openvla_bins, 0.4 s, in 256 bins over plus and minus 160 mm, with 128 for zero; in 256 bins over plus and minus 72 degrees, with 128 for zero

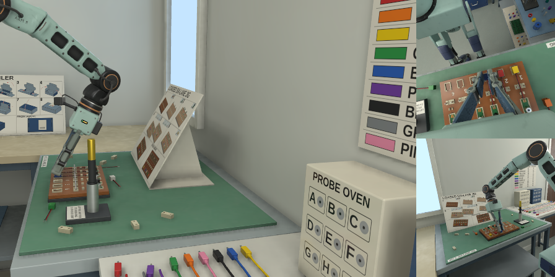R -419 80 1124, -47 88 3, -32 -20 93, 13. Base. Camera 374, 3 -98 -20

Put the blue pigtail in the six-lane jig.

128 129 128 128 128 128 52 128 128 128
